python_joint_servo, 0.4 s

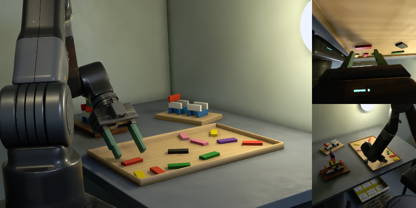R joints -52 46 108 -26 67 -16, 352 134 837, -4 -70 -71, 100 -5 0, 60. Torso joints 415. Camera -334 -836 1194, 61 76 -20, 77 -63 -5
arm.servo_j([-0.910, 0.806, 1.885, -0.452, 1.173, -0.271])
arm.gripper.move(0.060)
torso.move(0.415)

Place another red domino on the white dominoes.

arm.servo_j([-0.908, 0.838, 1.887, -0.458, 1.141, -0.258])
